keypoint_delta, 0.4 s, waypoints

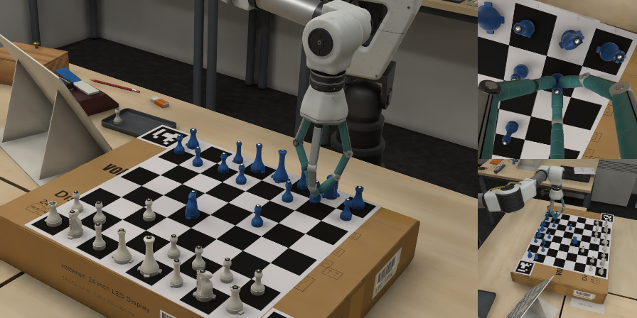R 171 669 1181, 0 100 1, 65 0 -76, 5, tips 0 -9 199, 7 4 199, -8 5 199. Base. Camera 815, 2 46 89, 100 -4 0

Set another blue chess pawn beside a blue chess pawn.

R466499448503500495497500502t500503499i495497498m504498498 B500500500
